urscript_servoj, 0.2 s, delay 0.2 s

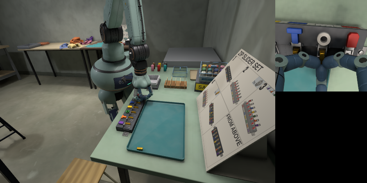R joints 6 31 132 4 11 -114, 334 -40 25, 0 0 -100, -24 97 0, 1, tips 0 -10 131, 9 6 132, -4 3 130. Torso joints 288. Base. Camera 878 -403 433, -75 46 -48, 56 82 -8
servoj([0.1116, 0.5324, 2.3007, 0.0671, 0.1915, -1.9907])
rq_move(253)
set_thumb([0.000, -0.010, 0.131])
set_index([0.009, 0.006, 0.132])
set_middle([-0.004, 0.003, 0.130])
set_torso([0.288])
set_base([0.000, 0.000, 0.0000])

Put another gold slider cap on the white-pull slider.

servoj([0.1111, 0.5142, 2.3039, 0.0637, 0.2065, -1.9861])
rq_move(236)
set_thumb([0.000, -0.014, 0.131])
set_index([0.013, 0.008, 0.132])
set_middle([-0.008, 0.005, 0.129])
set_base([0.000, 0.000, -0.0002])
